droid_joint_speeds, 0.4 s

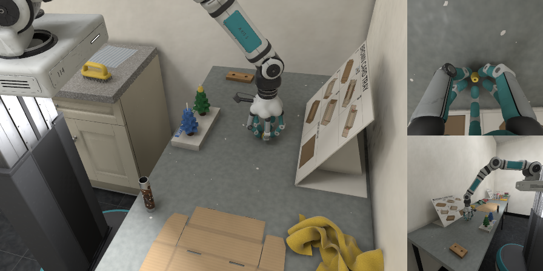R joints -22 76 69 0 35 -6, 632 234 824, -1 0 -100, 89 46 0, 32, tips 0 -24 146, 22 -7 146, 14 19 146, -14 19 147, -23 -8 146. Torso joints 867. Base. Camera 670 -678 1568, -20 74 -64, 98 21 -7

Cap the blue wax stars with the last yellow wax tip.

[0.00, 0.05, -0.04, 0.00, -0.01, 0.00, 0.86, 0.000, 0.010, 0.000, -0.018, 0.005, 0.000, -0.007, -0.010, 0.001, 0.008, -0.010, 0.001, 0.014, 0.005, 0.000, 0.000, 0.000, 0.000, 0.000]
